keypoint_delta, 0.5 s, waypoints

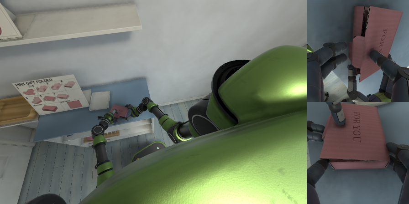R -242 871 349, -83 53 17, 18 -3 98, 86, tips 0 -50 146, 12 53 146, -12 53 147. L -308 848 307, 11 87 47, 19 -49 85, 37, tips 0 28 145, 12 -26 147, -12 -26 147. Base. Camera 893, 0 89 46, 100 0 0

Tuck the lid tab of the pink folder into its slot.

R500501500502499514497502485t500520499i500484500m500477499 L494513477505468528511480548t500499500i500500500m500500500 B500500500
